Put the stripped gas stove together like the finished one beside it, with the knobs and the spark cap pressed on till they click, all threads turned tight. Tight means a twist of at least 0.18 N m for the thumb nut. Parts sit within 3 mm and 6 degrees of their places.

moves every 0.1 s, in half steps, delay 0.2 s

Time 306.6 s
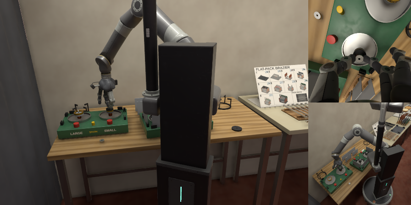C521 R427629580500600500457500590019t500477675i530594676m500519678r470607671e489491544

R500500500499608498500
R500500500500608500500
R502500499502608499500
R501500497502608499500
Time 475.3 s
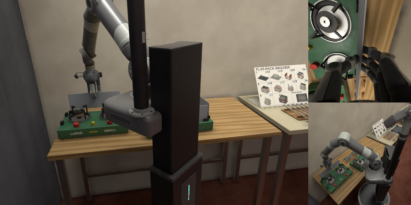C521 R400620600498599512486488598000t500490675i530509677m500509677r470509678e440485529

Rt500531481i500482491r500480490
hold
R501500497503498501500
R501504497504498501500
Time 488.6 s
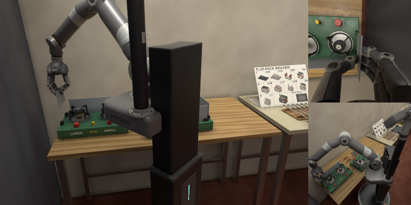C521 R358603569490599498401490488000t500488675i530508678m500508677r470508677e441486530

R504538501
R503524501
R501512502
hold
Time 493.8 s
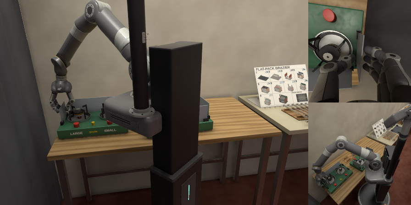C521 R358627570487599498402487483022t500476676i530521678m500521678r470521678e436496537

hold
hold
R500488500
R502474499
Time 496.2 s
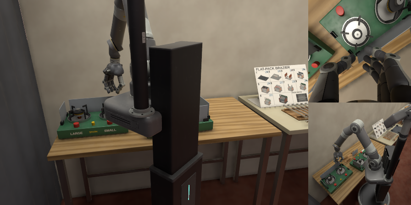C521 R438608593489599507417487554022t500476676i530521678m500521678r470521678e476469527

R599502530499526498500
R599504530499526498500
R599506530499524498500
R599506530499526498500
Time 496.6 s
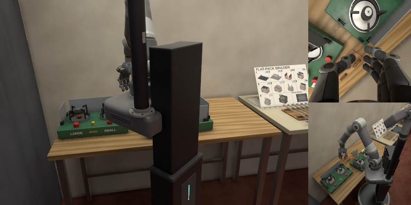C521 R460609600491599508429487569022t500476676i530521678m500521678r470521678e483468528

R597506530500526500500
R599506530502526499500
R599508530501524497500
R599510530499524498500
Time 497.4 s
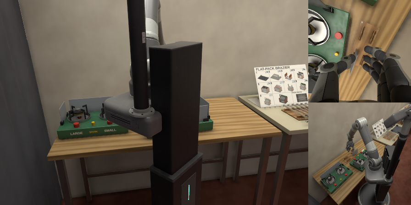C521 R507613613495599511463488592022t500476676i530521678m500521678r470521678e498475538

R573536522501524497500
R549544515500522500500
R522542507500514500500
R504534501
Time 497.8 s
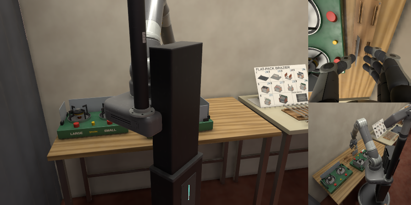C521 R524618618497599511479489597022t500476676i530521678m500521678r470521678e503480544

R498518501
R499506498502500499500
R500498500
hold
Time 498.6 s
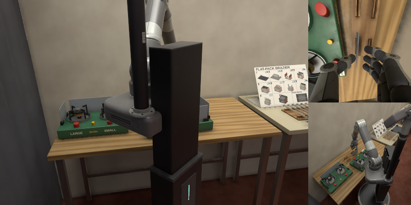C521 R527625619498599511485488598022t500476676i530521678m500521678r470521678e505484548

R502542499
R500544500
R500540500
R499536498
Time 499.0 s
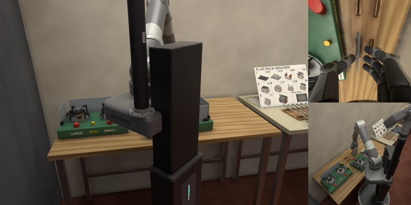C521 R527634619498599511485489598022t500476676i530521678m500521678r470521678e506489552

R499528498
R500518500
R500508500
hold
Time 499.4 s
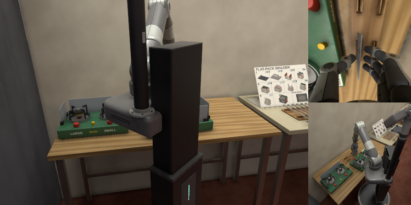C521 R527640619498599511485489598022t500476676i530521678m500521678r470521678e507492555

hold
hold
Rt500505500i500494500m500495500r500496500
R498500501
Rt500505500i500494500m500494500r500496500
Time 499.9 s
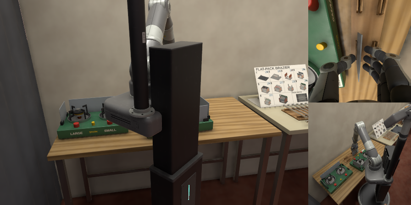C521 R527641619498599511485488598022t500476676i530521678m500521678r470521678e508493555

Rt500505500i500494500m500494500r500496500
Rt500505500i500494500m500494500r500496500
Rt500505500i500494500m500494500r500496500
Rt500505500i500494500m500494500r500495500
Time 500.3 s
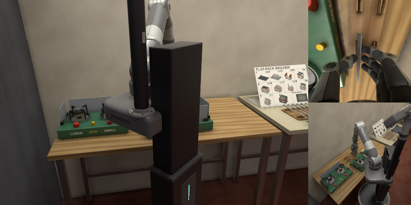C521 R527641619498599511485488598009t500482676i530514679m500514678r470517678e508493556

Rt500505500m500495500r500496500
Rt500501500i500499499r500495500
Ri500499499m500499499r500495500
Rt500502499i500497499m500498499r500501500
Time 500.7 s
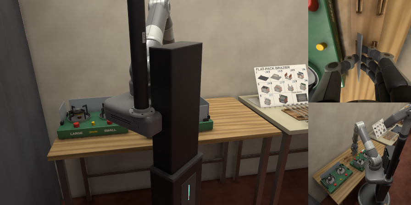C521 R527641619498599511485488598000t500486676i530509679m500509679r470512678e508493556

Rt500515493i500491496m500491496r500495497
Rt500528485i500484493m500484493r500488494
Rt500536478i500479490m500479490r500482491
hold
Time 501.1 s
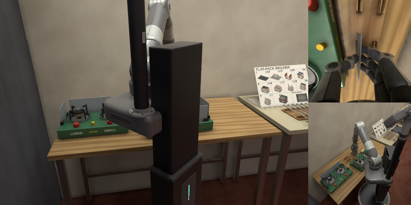C521 R527641619498599511485489598000t500487676i530508678m500508678r470509677e508493556

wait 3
R500494500
R500488500
R499476498
R499464498
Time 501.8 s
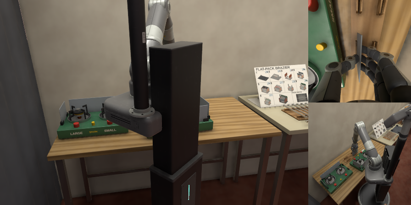C521 R527640619498599511485488598000t500488675i530507678m500508678r470508677e508493555

R495446498500492500500
R487432494500478500500
R475428488500468500500
R457436479498464501500
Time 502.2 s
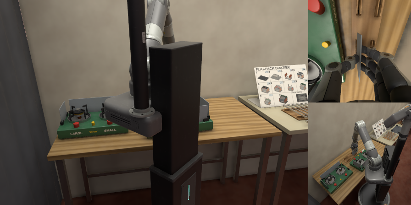C521 R526631619498599512481488597000t500488675i530507678m500508678r470509677e506485549

R444448473497464499500
R436460469500464500500
R432468468500464500500
R431472466498464501500
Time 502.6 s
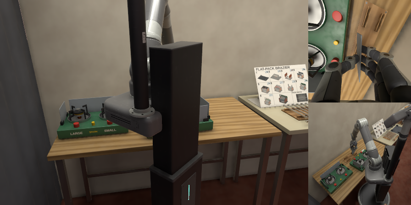C521 R518619615495599510458489590000t500488675i530507678m500508678r470509677e504478542

R427478466498464501500
R427482466500464500500
R427486466500464500500
R426488464498464501500
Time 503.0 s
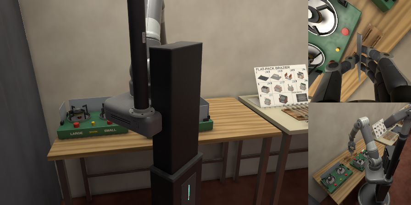C521 R502613607493599509435489575000t500488675i530507678m500508678r470509677e500472534

R426492464498466501500
R425494466498466501500
R424498465500464500500
R426500464501464502500
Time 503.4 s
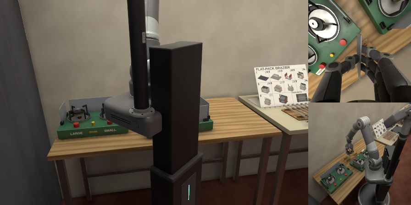C521 R486610600491599507417489555000t500488675i530507678m500508678r470509677e496468528

R424504465499464503500
R426508464498464501500
R427512466500466500500
R427518466500466500500
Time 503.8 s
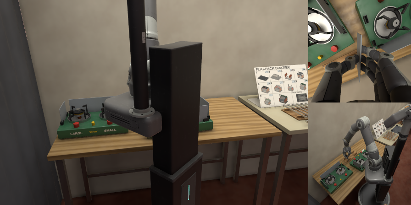C521 R467611591489599503404489527000t500488675i530507678m500508678r470509677e491467526

R436524469498464501500
R450528477499464503500
R468528488501470502500i500481491m500479489
R487524494500480500500
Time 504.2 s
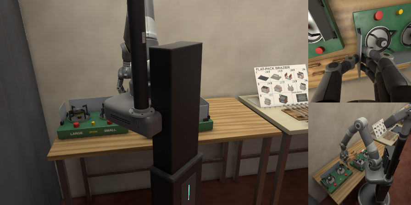C521 R453614584489599500401489503000t500488675i530507678m500508678r470509677e487468529

R495516498500488500500
hold
hold
hold
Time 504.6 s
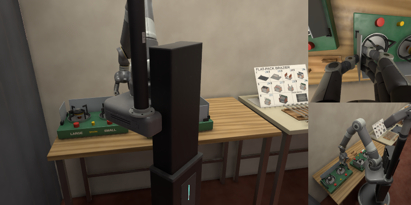C521 R449620583489599498402489486000t500488675i530507678m500508678r470509677e486471533

hold
R502502499499502503500
R504506501499504504500
R504510501
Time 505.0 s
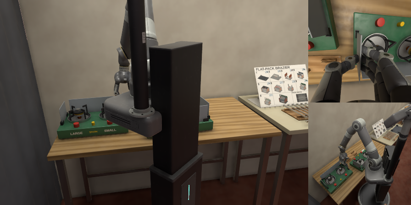C521 R449620583489599498402489486000t500488675i530507678m500508678r470509677e486471533

R502514499
R500518500
R500518500
R500518500
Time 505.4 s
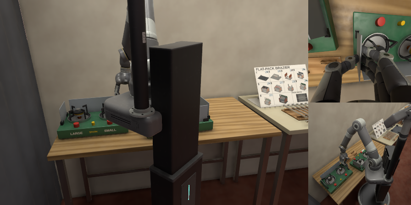C521 R450622583487599498402487488000t500488675i530507678m500508678r470509677e487473535

R501518502
R499514503
R498508501
R500504500
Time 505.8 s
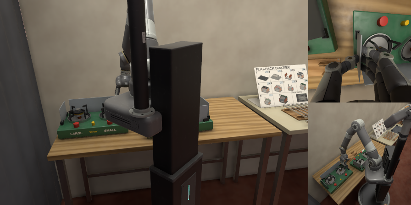C521 R450627583487599498402487488000t500488675i530507678m500508678r470509677e487475539

hold
hold
hold
R500502500500496500500t500529483i500483492m500482491r500486493
R498502501500492500500t500525487i500486494m500484493r500489495
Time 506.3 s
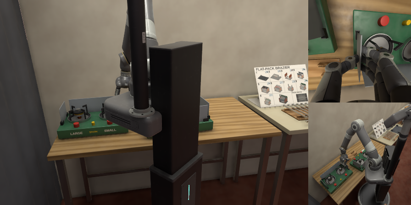C521 R449627583487599498402487488000t500488675i530507678m500508678r470509677e487475539

Rt500520491i500489496m500487495r500492497
Rt500514494i500492497m500490496r500495498
Rt500509497i500494498m500493497r500498499
R500502500t500507497i500495498m500494497r500499499
Rt500505498i500496499m500495498r500499500
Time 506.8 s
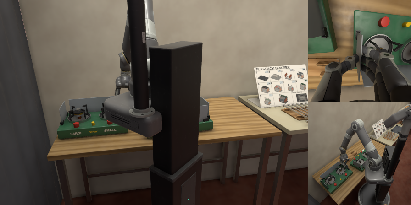C521 R449627583487599497402487485000t500487676i530508679m500508679r470509677e487476540

Rt500502499i500498499m500498499r500499500
R501504502t500499500i500501500m500501500r500500499
Rt500498500i500502500m500502500r500502500
Rt500497500i500503500m500503500r500503500
hold
Rr500501500
Rt500500499i500503500m500503500r500501501
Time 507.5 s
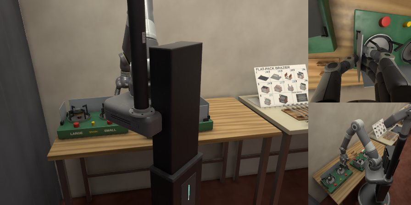C521 R449628583487599498402487484003t500485676i530511679m500511679r470511677e487476540

hold
Rt500501500i500502499r500501500
Rr500501500
hold
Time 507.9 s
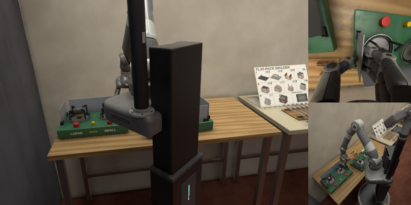C521 R449628583487599498402487484007t500484675i530514679m500514679r470513678e487476540

Rt500499500
hold
hold
hold
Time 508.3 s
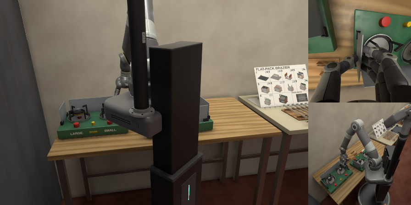C521 R449628583487599498402487484007t500484676i530514678m500514679r470513678e487476540

Rt500496500i500504500m500504499r500505500
Rt500493500i500507500m500507499r500508500
Rm500507500
hold
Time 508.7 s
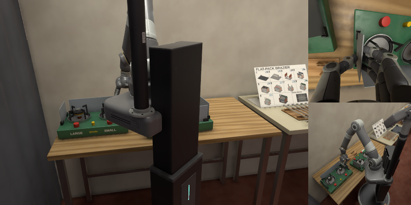C521 R449628583487599498402487484010t500482676i530516678m500516678r470515678e487476540

hold
Ri500501500
hold
hold
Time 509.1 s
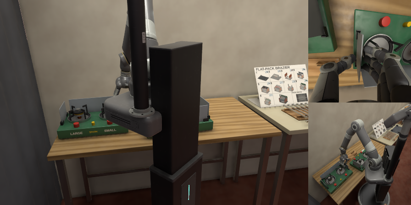C521 R449628583487599498402487484021t500477676i530521678m500521678r470521678e487476540

hold
R500488500t500491500i500508500m500509500r500509500
R499472498t500483500i500517500m500517500r500517500
R501454497t500476500i500524500m500524500r500524500
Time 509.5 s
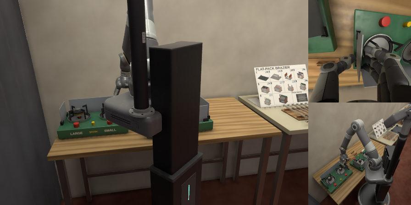C521 R449627583487599498402487484024t500475676i530522678m500523678r470523678e487475539

R502440499501500497500t500472500i500527500m500527500r500527500
R508426499t500471500i500528500m500528500r500528500
R515418495501500496500t500470500i500528500m500528500r500528500
R531418492500500494500t500470500i500528500m500525500r500525500
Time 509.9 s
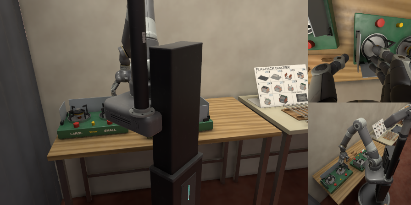C521 R450616583488599498402488484073t500452676i530548678m500548679r470548678e488471533

R545424489t500470499i500523500m500527499r500527499
R559436486499500496500t500477499i500519500m500521499r500522499
R570446482500500494500i500513499
R578458480500500494500r500505500
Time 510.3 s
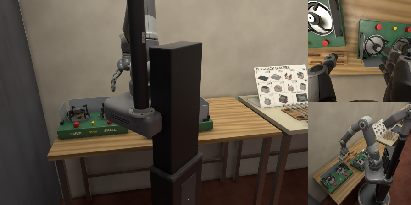C521 R458599580491600499402491484142t500417677i530581679m500582679r470581679e490463516

R583470478500500494500m500501500
R588484478500500494500
R586494479500500494500
R580506479498500494500
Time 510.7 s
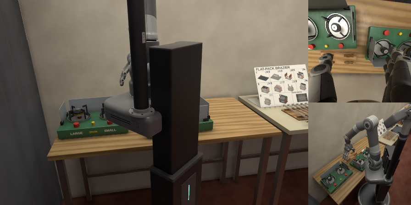C521 R478590575495600500401495484153t500408676i530590678m500590678r470591678e492458500

R570516482500500494500
R547524488
R523524494501500496500
R508516497
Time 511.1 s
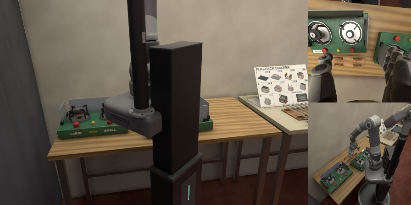C521 R492592571498600500401498484153t500407676i530590678m500590678r470591678e493457498

R502504499
hold
hold
hold
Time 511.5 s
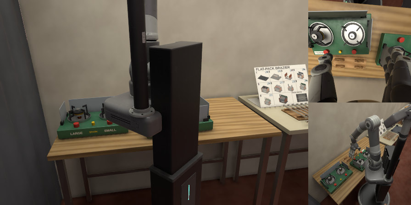C521 R494595571500600500401500484153t500407676i530590678m500590678r470591678e493458499

hold
hold
hold
hold
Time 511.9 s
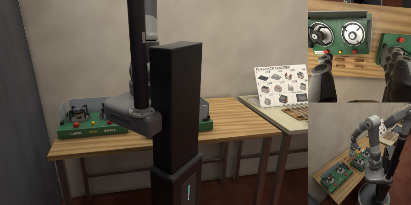C521 R494595571500600500401500484153t500407676i530590678m500590678r470591678e493458499

hold
hold
hold
hold
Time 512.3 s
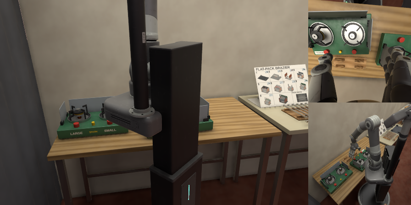C521 R494595571500600500401500484153t500407676i530590678m500590678r470591678e493458499

done
